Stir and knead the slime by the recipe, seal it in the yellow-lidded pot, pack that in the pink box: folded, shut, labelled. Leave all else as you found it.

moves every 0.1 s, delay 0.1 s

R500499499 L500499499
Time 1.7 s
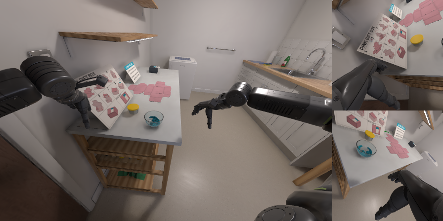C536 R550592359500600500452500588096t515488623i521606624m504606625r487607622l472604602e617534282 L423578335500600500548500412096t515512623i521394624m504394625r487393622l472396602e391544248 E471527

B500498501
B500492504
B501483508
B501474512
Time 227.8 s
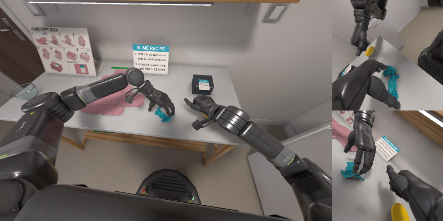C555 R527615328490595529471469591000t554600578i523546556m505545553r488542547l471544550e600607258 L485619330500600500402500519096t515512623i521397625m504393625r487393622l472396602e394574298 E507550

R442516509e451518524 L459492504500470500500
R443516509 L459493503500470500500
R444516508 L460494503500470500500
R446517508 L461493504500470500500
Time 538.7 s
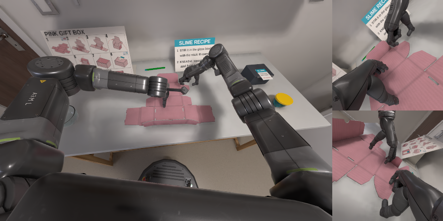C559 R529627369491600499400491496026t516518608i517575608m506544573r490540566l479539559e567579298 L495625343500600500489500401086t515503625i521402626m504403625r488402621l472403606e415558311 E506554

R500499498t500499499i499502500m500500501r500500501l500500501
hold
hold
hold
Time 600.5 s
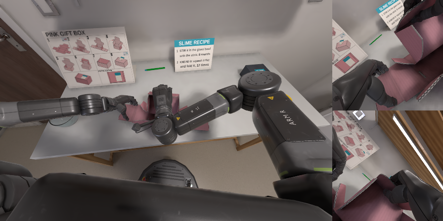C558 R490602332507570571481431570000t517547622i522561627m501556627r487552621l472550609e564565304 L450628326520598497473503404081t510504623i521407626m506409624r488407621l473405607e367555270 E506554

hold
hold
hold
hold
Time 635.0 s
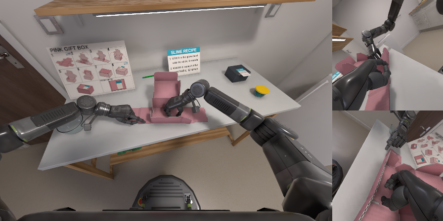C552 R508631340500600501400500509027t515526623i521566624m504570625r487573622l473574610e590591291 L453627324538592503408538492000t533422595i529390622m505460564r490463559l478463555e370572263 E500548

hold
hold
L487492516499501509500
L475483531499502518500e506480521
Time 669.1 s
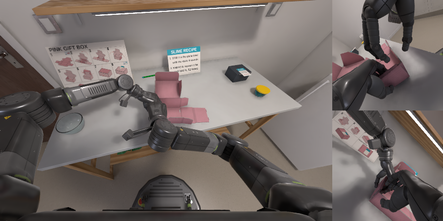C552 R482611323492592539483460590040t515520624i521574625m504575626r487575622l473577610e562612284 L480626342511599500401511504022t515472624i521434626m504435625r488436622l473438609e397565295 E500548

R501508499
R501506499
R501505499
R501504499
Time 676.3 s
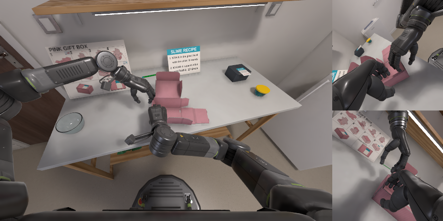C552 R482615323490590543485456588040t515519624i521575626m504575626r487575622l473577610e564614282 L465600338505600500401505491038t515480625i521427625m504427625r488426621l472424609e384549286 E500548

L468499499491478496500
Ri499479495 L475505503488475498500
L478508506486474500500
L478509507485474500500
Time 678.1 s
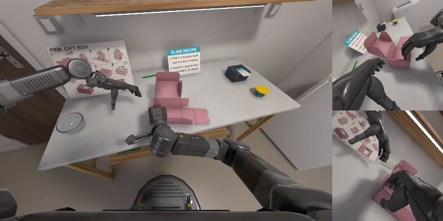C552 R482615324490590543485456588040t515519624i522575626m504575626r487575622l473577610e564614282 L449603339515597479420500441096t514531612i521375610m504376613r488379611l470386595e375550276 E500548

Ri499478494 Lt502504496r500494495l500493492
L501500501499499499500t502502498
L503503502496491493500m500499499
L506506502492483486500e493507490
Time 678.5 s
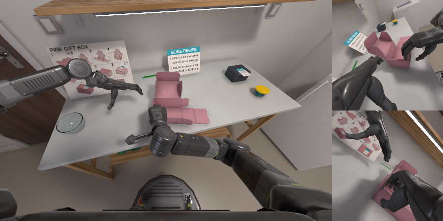C552 R482615324490590543485456588040t515519624i521574625m504575626r487575622l473577610e564614282 L449604339517596479421501439096t515536607i521370607m504370609r488370604l469375584e374551275 E500548

L507508502490478482500e491510487
L507508502490477481500e491511486
L507508502490478481500e491513485
L507508502491478481500e493512487
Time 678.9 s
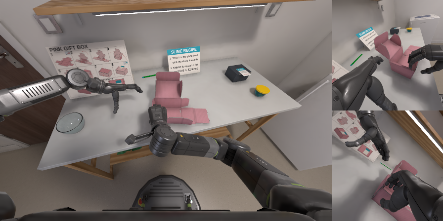C552 R482615324490590543485456588040t515519624i521574625m504575626r487575622l473577610e564614282 L453606340548585476444508417096t515536606i521370607m504370608r488369604l469375583e371555270 E500548

L508509501491478481500e494512488
L508509500490477481500
L508509500490477481500
Ri499478495 L510509500491479482500
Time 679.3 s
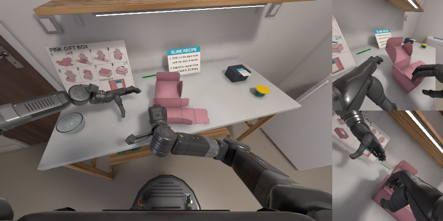C552 R482615324490590543485456588040t515519624i521574625m504575626r487575622l473577610e564614282 L457609340575565486476507403096t515537606i521370607m504370608r488369604l469375583e369560265 E500548

L515511500493484486500
L522514500495489491500
L530517501497494495500
L534518501
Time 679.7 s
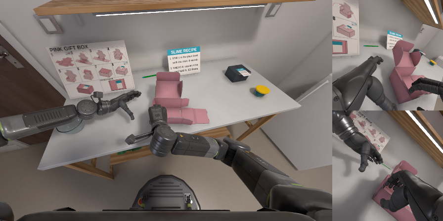C552 R482615324490590543485456588040t515519624i521574625m504575626r487575622l473577610e564614282 L464614341587549498497500400096t515537606i521370607m504370608r488369604l469375583e371563269 E500548

L533518501
L530517500
L527516500e517508521
L524513500
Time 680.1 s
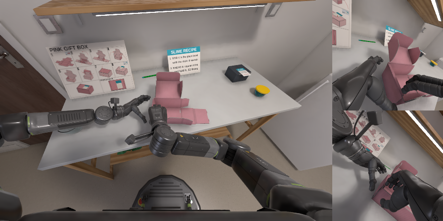C552 R482615324490590543485456588040t515519624i521574625m504575626r487575622l473577610e564614282 L477621340588548498498499400096t515537606i521370607m504370608r488369604l469375583e378565279 E500548

L515508500
hold
hold
hold
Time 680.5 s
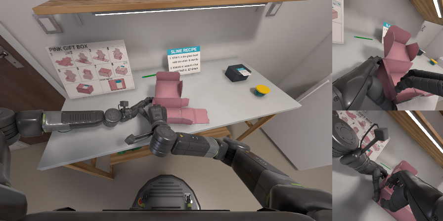C552 R482615324490590543485456588040t515519624i521574625m504575626r487575622l473577610e564614282 L482623340587548498498500400096t515537606i521370607m504370608r488369604l469375583e381566281 E500548

R501513499 L501500501t500495505i500505505m500505505r500505505l501504505
R501511499e500498501 L501500502
R501509499 Li500505504m500505504l501505505
R502507498 L501499502t500502497i500500499m500506504r500505504l502505505
R502507497i500480495 L502500502501500500500m500506504r500505504l501504504
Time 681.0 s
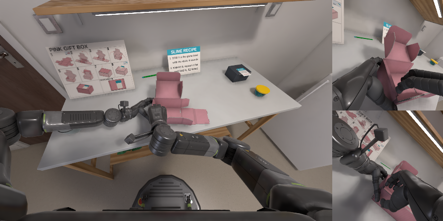C552 R482614324491590542485457589039t515519624i521572625m504575626r487575622l473577610e563613283 L482624341587548498498499400096t515533610i521375611m504375613r488374609l471380589e381566281 E500548

L502499502m500505504r500505504l501502502
Ri500482496 L501499502i500499500m500505504r500505504l500503503
Ri499483496 Li500499500m500505504r500505504l500503503
Ri499484496 L501499503m500505504r500505504l500503503
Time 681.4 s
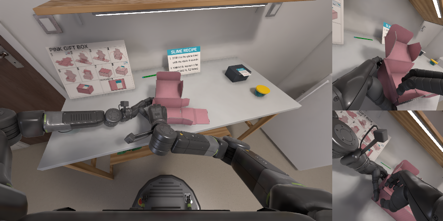C552 R482614324491591541484458589038t515519624i522571625m504575626r487575622l473577610e563613283 L482624341587548498498500400096t515537606i521373609m504381618r488380614l472384593e381567281 E500548

Lm500506503r500505503l500504503
Ri499484496 Lm500506503r500506503l500505504
Ri500484496 Lt500497503i500503502m500502500r500501500l500502501
Ri500485496 Lt500495504i500504503m500502500
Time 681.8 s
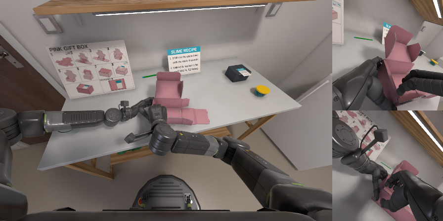C552 R482614324491591541484458589039t515519624i521572626m504575626r487575622l473577610e563613283 L482624341588548499498500400096t515537606i521372609m504386621r488387618l472389597e381567281 E500548

hold
Ri499486496 Li500502501l500499500
hold
hold
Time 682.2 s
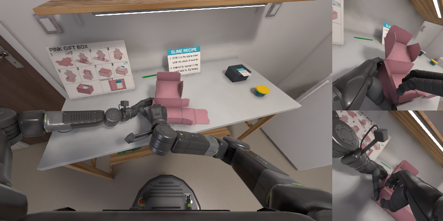C552 R482614323491591541484458589039t515519624i521573625m504575626r487575622l473577610e563613283 L482624341587548498498500400096t515536607i521377612m504385621r488385617l472387596e381567281 E500548

hold
Ri500486497
Lm501503501
hold
Ri500486497 Lt499497502
hold
Ri500487497
Lt500497502
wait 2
L502499501500501500500t500496502i500501500
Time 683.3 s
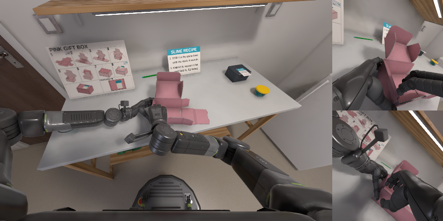C552 R482614323491591541484458589040t515519624i521574625m504575626r487575622l473577610e563613283 L482624341587548498498500400096t515536607i521377612m504385621r488385617l472388597e381567281 E500548

L503499501t500495503i500502501m500504501
Ri499487498 L503500501t500493505i500503502m500505502r500501501l500501501
L504500501
L504500501500501500500
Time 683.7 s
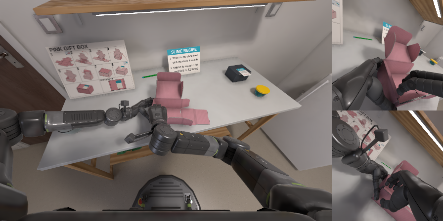C552 R482615323492591541484458589040t515519624i520574625m504575626r487575622l473577610e564613283 L483624342588548498497500400096t515535608i521379613m504386622r488386618l472389597e382567282 E500548

L505500500t499495503
Lm501505501
Ri501487498
Lt500495503
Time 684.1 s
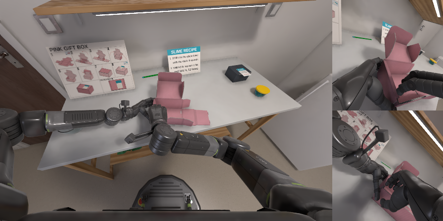C552 R483615323492591541484458589040t515519624i521574625m504575626r487575622l473577610e564613283 L483624342587548497496500400096t514535608i521379613m504386622r488386618l472389598e382567282 E500548

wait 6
L503500498501501500500t501498501m500502500
L502500496t500500499i500500501m500500501
L502499495500501500500t500501499i500499499m500499499r500499499l500499499
L502499493t500502499i500499499m500499499r500498499l500498498
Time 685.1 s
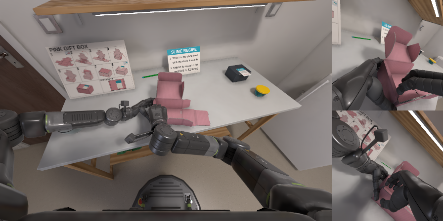C552 R482614323491591541484458589040t515519624i521573625m504575626r487575622l473577610e563613282 L483624341587548496495501400096t515536606i521377613m504384621r488386618l472389598e381568281 E500548

Ri500489498 L501499492500502500500t500502499i500498498m500499498r500497498l500497498
L501499492i500498498m500499499r500497498l500496497
Ri500491498 Lt499500499i500496496m500495494r500492493l499492492
Ri500492498 L501500496t499499500i500496496m500491490r500487488l499490491
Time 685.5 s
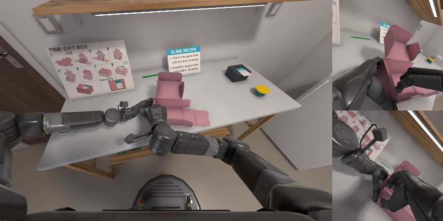C552 R482614323491591541484458589038t515519624i521571625m504575626r487575622l473577610e563613282 L483623339587548495494501400096t515538606i521373609m504379618r488381615l472386595e380568280 E500548

Ri500493499 Lm501491489r500489490l497489488
Ri500493499 Lt501499500i500498498m501491489r500493494
Ri500493499 Lm500496497l499496495
Lt501500500i501500500m500499501l500499498
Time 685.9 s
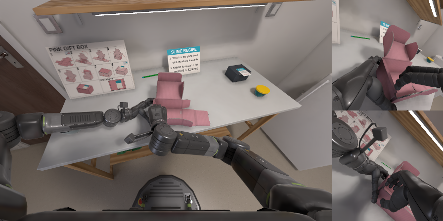C552 R482614323491591541484458589039t515519624i521573625m504575626r487575622l473577610e563613283 L483624338587548495494500400096t514537606i521369605m504369606r488369604l469375584e380568280 E500548

Ri500493499 Lm500501503
Li501500501
Ri500493500 Li501501501l500500501
Li501501502m500501500
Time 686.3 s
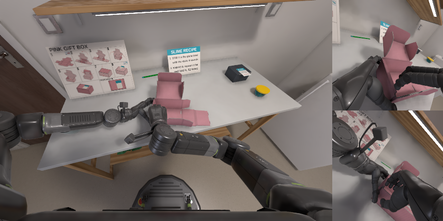C552 R482614323491591541484458589039t515519624i521573625m504575626r487575622l473577610e563613283 L483624338587548495494500400096t515537606i521368605m504369608r488369604l469375583e380568280 E500548

L501499499i501502502
Ri500494499 Ll500500499
Li501503502l500499499
Ll500499499
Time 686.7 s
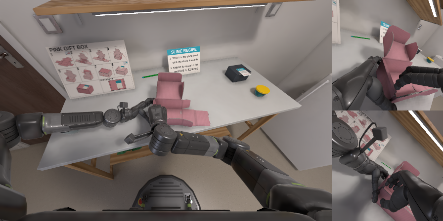C552 R482614323491591541484458589039t515519624i521573625m504575626r487575622l473577610e563613283 L483623338587548495494500400096t515537606i521368606m504370608r488369604l469376584e380568280 E500548

Li500503502
Li500503502
Ri500495500 L501499498t500495505i500502501m500505504r500505505l501504505
L501499497i500501501
L501499497500501500500m500504504r500505504l501504505
Lt500497503m500499500r500506504l501504505
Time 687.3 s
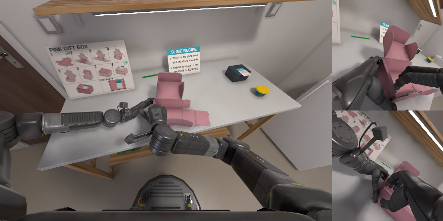C552 R482614323491591541484458589040t515519624i521573625m504575626r487575622l473577610e563613282 L483623338587548495494500400096t515533610i521368605m504373611r488373608l470378587e380568280 E500548

Lr500505504l501504504
Ri501496500 Lt500498502r500504504l501505504
L501500499t500497502r500504503l501504504
Lr500500499
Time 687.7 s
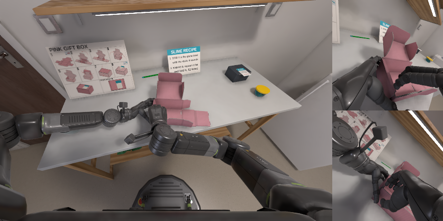C552 R482614323491591541484458589040t515519624i521573625m504575626r487575622l473577610e563613282 L483623338587548494493500400096t515530612i520367605m504371610r488378612l471383592e380568279 E500548

Ri500496500 L502500500r500500499l500503503
L502500501t500499501r500499499l500505504
Lt500498501l500505504
L501500501l500505503
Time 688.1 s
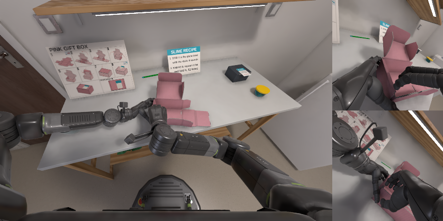C552 R482614323491591541484458589040t515519624i521574626m504575626r487575622l473577610e563613283 L483623338588548494493500400096t515528614i520368606m504371610r488377611l472388597e380568280 E500548

L501500502t500501499i501504502m500502500l499492493
Lt500494503i500507505m500504502r500501500
Ri500496499 L501499502t501485507i500510506m500506503r500502501
L501499502t501479509i500511507m500507503r500502501
